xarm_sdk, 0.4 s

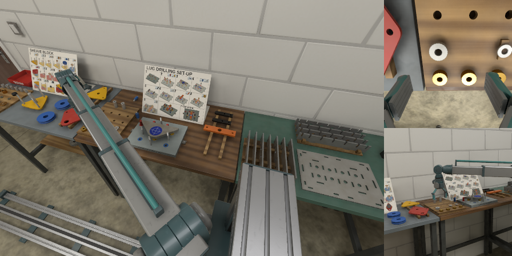R 779 -467 110, 0 0 -100, -100 -4 0, 90. Base. Camera -21 93 786, 20 -67 -72, -96 -29 0
arm.set_servo_cartesian([779.2, -467.1, 110.3, 179.9, -0.1, -87.6])
arm.set_gripper_position(798)
base.move(0.0, 0.0, 0.0)

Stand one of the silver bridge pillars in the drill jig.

arm.set_servo_cartesian([761.5, -548.4, 117.9, 179.9, -0.1, -88.1])
arm.set_gripper_position(444)
base.move(-0.1, 0.0, 0.0)
